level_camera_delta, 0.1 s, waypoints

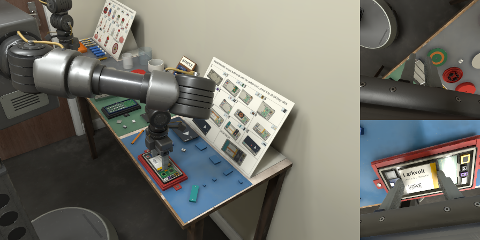R -72 767 790, -1 100 0, 54 0 -84, 66. L -509 646 1304, 0 100 0, 37 0 93, 18. Base. Camera 797, 0 60 80, 100 0 0

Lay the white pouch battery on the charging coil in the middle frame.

R500500500500500500498 L500500500501500500500 B500500501
